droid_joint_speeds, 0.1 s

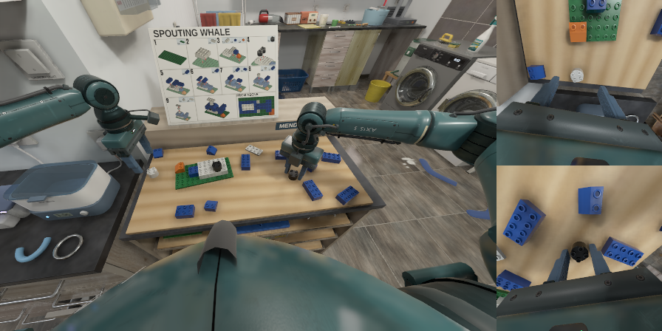R joints 84 49 -95 107 -97 81 -77, 437 -209 34, 0 0 -100, -70 -72 0, 38. L joints 88 50 -90 91 89 -89 -55, 504 266 94, 0 -1 -100, -99 12 0, 73. Torso joints 398. Base. Head -7 48. Camera 107 -10 464, 66 -9 -74, -13 -99 0

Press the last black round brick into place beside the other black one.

[0.00, 0.00, 0.00, 0.00, 0.00, 0.00, 0.00, 0.66, 0.00, 0.00, 0.00, 0.00, 0.00, 0.00, 0.00, 0.33, 0.000, 0.000, 0.000, 0.00, 0.00, 0.00]
